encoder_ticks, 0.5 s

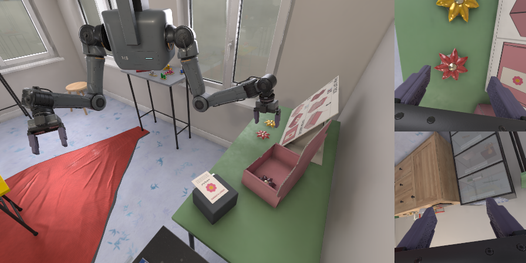R joints 20 3 18 105 -83 -51 43, 592 -192 962, 69 47 -56, -56 83 0, 82. L joints 11 12 72 108 -16 -111 -92, 228 687 883, 8 19 -98, 54 81 20, 94. Torso joints 397. Base. Camera 1020 437 1420, -78 -11 -62, -13 99 -2
2274,2083,2255,3245,1104,1467,2533,82,2171,2181,2864,3275,1867,786,1003,94,397,0,0,2048

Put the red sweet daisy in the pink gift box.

2275,2084,2255,3243,1105,1468,2532,82,2172,2203,2855,3191,1871,766,1012,94,397,0,0,2048
